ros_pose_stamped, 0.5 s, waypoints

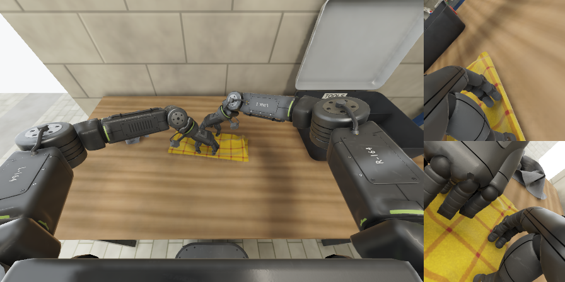R 578 6 23, 0 2 -100, 10 99 2, 43, tips 12 12 104, 20 67 105, 5 67 105, -8 34 56, -18 33 50. L 483 23 25, -1 -1 -100, 6 100 -1, 43, tips 13 -11 105, 20 -67 106, 6 -67 106, -9 -33 56, -18 -33 50. Base. Head 0 52. Camera 131 1 549, 61 0 -79, 0 -100 0
right_pose: {position: {x: 0.5775, y: 0.0059, z: 0.0233}, orientation: {x: 0.050, y: 0.999, z: 0.008, w: 0.001}}
right_gripper: {position: 0.0430}
right_thumb: {thumb_x: 0.0123, thumb_y: 0.0115, thumb_z: 0.1044}
right_index: {index_x: 0.0197, index_y: 0.0670, index_z: 0.1053}
right_middle: {middle_x: 0.0052, middle_y: 0.0672, middle_z: 0.1053}
right_ring: {ring_x: -0.0084, ring_y: 0.0340, ring_z: 0.0557}
right_little: {little_x: -0.0176, little_y: 0.0333, little_z: 0.0500}
left_pose: {position: {x: 0.4829, y: 0.0229, z: 0.0254}, orientation: {x: -0.028, y: -1.000, z: 0.007, w: 0.002}}
left_gripper: {position: 0.0434}
left_thumb: {thumb_x: 0.0129, thumb_y: -0.0112, thumb_z: 0.1048}
left_index: {index_x: 0.0200, index_y: -0.0673, index_z: 0.1055}
left_middle: {middle_x: 0.0055, middle_y: -0.0671, middle_z: 0.1056}
left_ring: {ring_x: -0.0085, ring_y: -0.0334, ring_z: 0.0559}
left_little: {little_x: -0.0183, little_y: -0.0327, little_z: 0.0501}
base: {forward: 0.0000, left: 0.0000, turn_left: 0.000}
head: {pan: 0.000, tilt: 0.907}

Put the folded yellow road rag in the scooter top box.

right_pose: {position: {x: 0.5776, y: 0.0083, z: 0.0175}, orientation: {x: 0.049, y: 0.999, z: 0.009, w: 0.003}}
right_gripper: {position: 0.0428}
right_thumb: {thumb_x: 0.0124, thumb_y: 0.0113, thumb_z: 0.1044}
right_index: {index_x: 0.0196, index_y: 0.0664, index_z: 0.1053}
right_middle: {middle_x: 0.0052, middle_y: 0.0673, middle_z: 0.1053}
right_ring: {ring_x: -0.0085, ring_y: 0.0340, ring_z: 0.0549}
right_little: {little_x: -0.0178, little_y: 0.0333, little_z: 0.0498}
left_pose: {position: {x: 0.4806, y: 0.0211, z: 0.0186}, orientation: {x: -0.031, y: -0.999, z: 0.007, w: 0.002}}
left_gripper: {position: 0.0438}
left_thumb: {thumb_x: 0.0130, thumb_y: -0.0110, thumb_z: 0.1048}
left_index: {index_x: 0.0200, index_y: -0.0675, index_z: 0.1055}
left_middle: {middle_x: 0.0055, middle_y: -0.0672, middle_z: 0.1056}
left_ring: {ring_x: -0.0086, ring_y: -0.0334, ring_z: 0.0559}
left_little: {little_x: -0.0181, little_y: -0.0327, little_z: 0.0501}
base: {forward: 0.0000, left: -0.0002, turn_left: 0.000}
